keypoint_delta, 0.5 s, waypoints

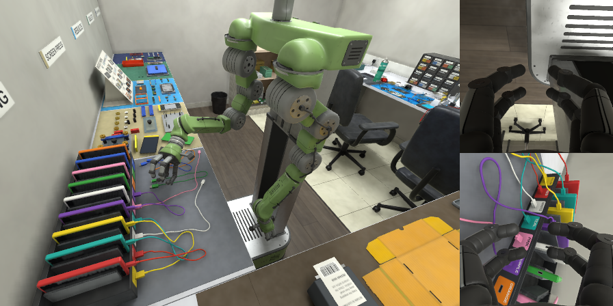R -231 559 513, -25 42 -87, -12 -91 -40, 34, tips 18 -28 131, 18 22 131, -18 22 130, -18 -22 130. L 247 1033 600, 25 96 9, -35 0 94, 30, tips 18 23 147, 18 -23 147, -18 -23 147, -18 23 147. Base. Camera 1495, 3 63 78, 100 -4 0

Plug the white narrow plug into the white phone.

R581489473457559610423604613t500510500i500496500m500496500r500504500 L499500500499500503502500495t500500499i500500500m500500500r500500501 B500500500
